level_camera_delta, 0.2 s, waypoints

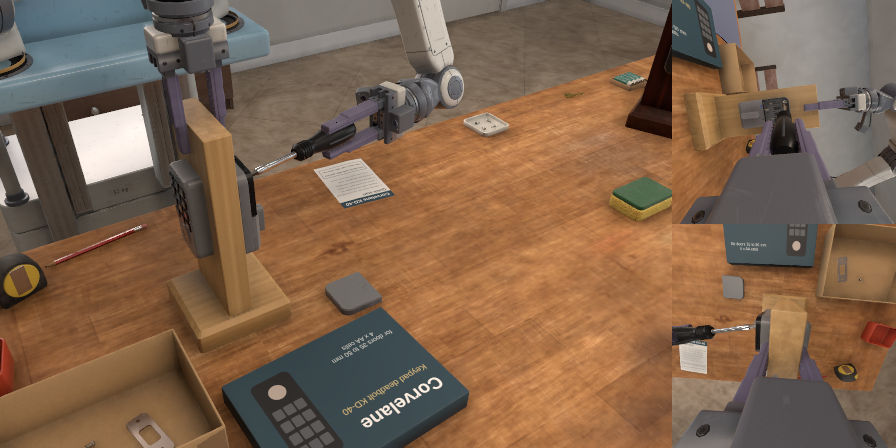R -165 364 664, 0 100 -1, -86 0 -51, 35. L -9 425 769, -71 0 -70, -2 -100 2, 29. Camera 649, 0 60 80, 100 1 0

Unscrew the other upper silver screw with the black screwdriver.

R500507503501499501490 L499497501439500443490
